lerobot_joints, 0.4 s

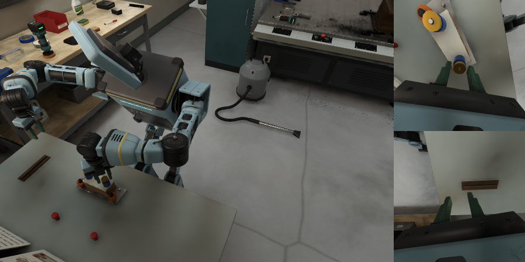R joints 141 69 -96 112 102 -100 -56, 446 -367 172, -1 0 -100, 99 17 -1, 37. L joints 131 17 -93 93 -81 89 125, 500 32 120, 1 0 -100, -76 65 -1, 37. Torso joints 360. Base. Camera 894 610 994, -65 -27 -71, -39 92 1
{"right_j1.pos": 141.2, "right_j2.pos": 69.5, "right_j3.pos": -95.5, "right_j4.pos": 112.3, "right_j5.pos": 102.4, "right_j6.pos": -100.4, "right_j7.pos": -56.1, "right_grip.pos": 34, "left_j1.pos": 130.5, "left_j2.pos": 17.3, "left_j3.pos": -93.2, "left_j4.pos": 93.5, "left_j5.pos": -80.9, "left_j6.pos": 89.1, "left_j7.pos": 125.1, "left_grip.pos": 34, "t1.pos": 360.3, "forward.pos": 0.0, "left.pos": 0.0, "turn_left.pos": 0.0}

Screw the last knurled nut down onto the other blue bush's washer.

{"right_j1.pos": 141.4, "right_j2.pos": 69.4, "right_j3.pos": -95.4, "right_j4.pos": 112.2, "right_j5.pos": 102.5, "right_j6.pos": -100.6, "right_j7.pos": -56.1, "right_grip.pos": 34, "left_j1.pos": 132.0, "left_j2.pos": 17.3, "left_j3.pos": -94.9, "left_j4.pos": 93.5, "left_j5.pos": -79.6, "left_j6.pos": 87.8, "left_j7.pos": 135.1, "left_grip.pos": 34, "t1.pos": 359.3, "forward.pos": 0.0, "left.pos": 0.0, "turn_left.pos": 0.0}
